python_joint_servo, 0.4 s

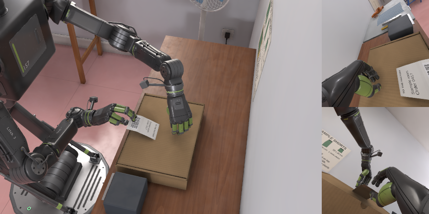R joints 30 19 -94 99 -78 -92 101, 433 -8 104, 94 0 -33, 33 -1 94, 18, tips 16 33 122, 23 65 124, 6 66 124, -10 40 60, -21 39 55. L joints 59 11 -54 63 62 -67 -23, 590 6 89, -2 5 -100, -50 87 6, 11, tips 16 -34 124, 21 -60 126, 4 -60 125, -13 -60 122, -28 -62 109. Torso joints 410. Base. Camera 734 -757 1041, -17 66 -73, 97 25 0
right.servo_j([0.530, 0.338, -1.639, 1.726, -1.360, -1.602, 1.765])
right.gripper.move(0.018)
right.move_thumb(0.016, 0.033, 0.122)
right.move_index(0.023, 0.065, 0.124)
right.move_middle(0.006, 0.066, 0.124)
right.move_ring(-0.010, 0.040, 0.060)
right.move_little(-0.021, 0.039, 0.055)
left.servo_j([1.036, 0.192, -0.934, 1.096, 1.082, -1.178, -0.407])
left.gripper.move(0.011)
left.move_thumb(0.016, -0.034, 0.124)
left.move_index(0.021, -0.060, 0.126)
left.move_middle(0.004, -0.060, 0.125)
left.move_ring(-0.013, -0.060, 0.122)
left.move_little(-0.028, -0.062, 0.109)
torso.move(0.410)
base.move(0.000, 0.000, 0.000)

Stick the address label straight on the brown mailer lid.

right.servo_j([0.521, 0.333, -1.643, 1.708, -1.370, -1.606, 1.777])
right.gripper.move(0.017)
right.move_thumb(0.016, 0.034, 0.122)
right.move_index(0.023, 0.064, 0.124)
right.move_middle(0.006, 0.065, 0.124)
right.move_ring(-0.010, 0.042, 0.056)
right.move_little(-0.021, 0.041, 0.052)
left.servo_j([1.053, 0.197, -0.926, 1.107, 1.089, -1.202, -0.401])
left.move_thumb(0.015, -0.034, 0.124)
left.move_middle(0.004, -0.059, 0.126)
